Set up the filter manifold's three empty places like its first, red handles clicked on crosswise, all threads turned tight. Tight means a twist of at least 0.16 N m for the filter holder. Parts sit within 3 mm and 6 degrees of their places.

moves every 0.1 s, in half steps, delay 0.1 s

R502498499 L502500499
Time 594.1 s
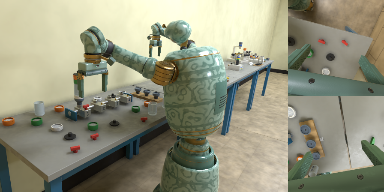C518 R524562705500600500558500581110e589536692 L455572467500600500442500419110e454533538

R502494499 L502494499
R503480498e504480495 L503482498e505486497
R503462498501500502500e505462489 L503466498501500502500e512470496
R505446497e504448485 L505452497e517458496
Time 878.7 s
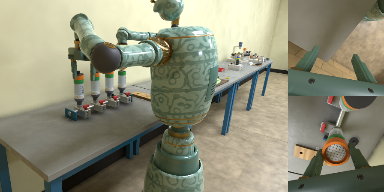C518 R466574630500600500400500508055e529525665 L441561482500600500597500474074e475528423

R502508503
R502510506
R502510506
R502510503
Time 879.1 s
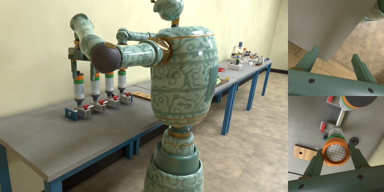C518 R466575631500600500400500508055e529526666 L441561482500600500597500474074e475528423

R503510500
R503510500
R501510502
R500506500
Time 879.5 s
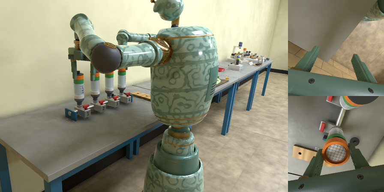C518 R466578631500600500400500508055e530527666 L441561482500600500597500474074e475528423

R500506500
R502508499
R503510500
R500498500
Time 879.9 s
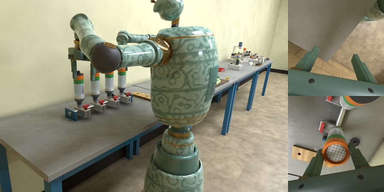C518 R466579631500600500400500508055e530528666 L441561482500600500597500474074e475528423

hold
hold
R502500499
hold
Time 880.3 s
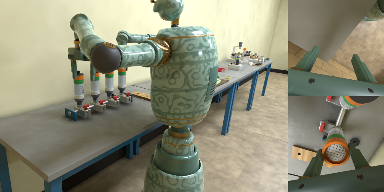C518 R466579631500600500400500508055e530528666 L441561482500600500597500474074e475528423

hold
R501500502500500500515
hold
hold
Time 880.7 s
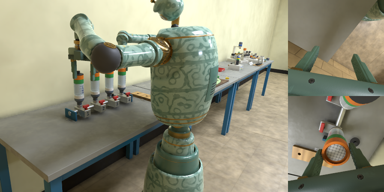C518 R466579632500600500400500508070e530528666 L441561482500600500597500474074e475528423

R502498499
hold
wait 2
R502464506
R505436514500500500491
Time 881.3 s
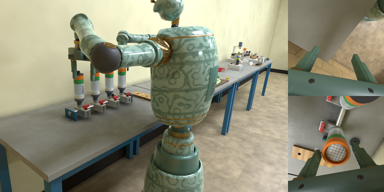C518 R466577632500600500400500508070e530527666 L441561482500600500597500474074e475528423

R510446542
R510484571500500500489
R499536589
R480578587500500500491
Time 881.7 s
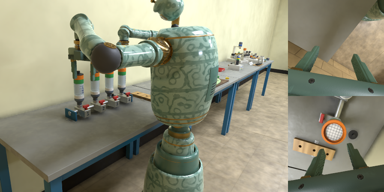C518 R467572644500600500400500508049e535524669 L441561482500600500597500474074e475528423

R462604571
R449612553
R445620533
R448626519
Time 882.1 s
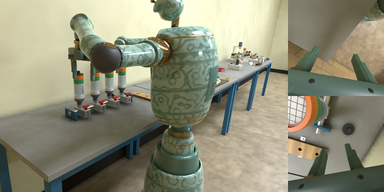C518 R456598657501600499400501508040e529535665 L441561482500600500597500474074e475528423

R450628508
R453624503501502502500
R466604500
R477578499
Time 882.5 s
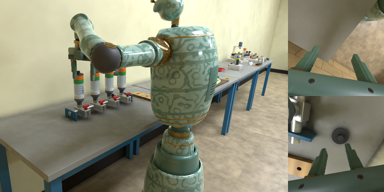C518 R448620658501600499400501509040e519548655 L441561482500600500597500474074e475528423

R489542498
R496516498
hold
hold
